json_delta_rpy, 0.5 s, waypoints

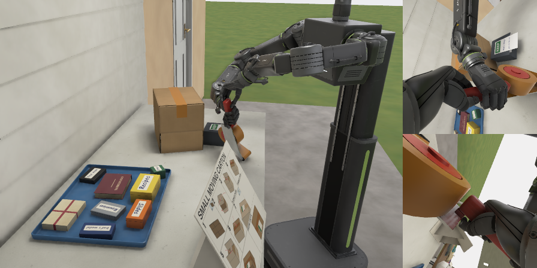R 495 -34 195, 57 70 -43, -79 62 -2, 0, tips 30 44 95, 17 29 75, 5 29 69, -8 25 66, -21 28 66. L 481 -61 274, 32 14 -94, -39 92 0, 16, tips 14 -25 104, 15 -54 105, 2 -53 105, -10 -52 102, -24 -48 92. Base. Camera 1000 1250 746, -27 -88 -40, -96 29 1

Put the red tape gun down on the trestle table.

{"right": {"position": {"x": -0.8, "y": 0.0, "z": 0.9}, "rotation": {"roll": -0.2, "pitch": 0.1, "yaw": -0.3}, "grip": 1.00, "thumb": {"thumb_x": -17.5, "thumb_y": -54.8, "thumb_z": 8.2}, "index": {"index_x": 0.5, "index_y": 60.5, "index_z": 29.0}, "middle": {"middle_x": -2.1, "middle_y": 61.2, "middle_z": 35.5}, "ring": {"ring_x": -2.3, "ring_y": 63.3, "ring_z": 36.6}, "little": {"little_x": -3.0, "little_y": 58.6, "little_z": 21.3}}, "left": {"position": {"x": 0.5, "y": -0.1, "z": 0.0}, "rotation": {"roll": -0.1, "pitch": -0.1, "yaw": 0.2}, "grip": 0.01, "thumb": {"thumb_x": 3.5, "thumb_y": -33.3, "thumb_z": -16.9}, "index": {"index_x": 2.0, "index_y": 21.0, "index_z": -9.0}, "middle": {"middle_x": 1.1, "middle_y": 11.6, "middle_z": -4.9}, "ring": {"ring_x": 0.2, "ring_y": 4.2, "ring_z": -1.4}, "little": {"little_x": 0.7, "little_y": 0.1, "little_z": 0.0}}, "base": {"forward": 0.0, "left": -0.2, "turn_left": 0.0}}
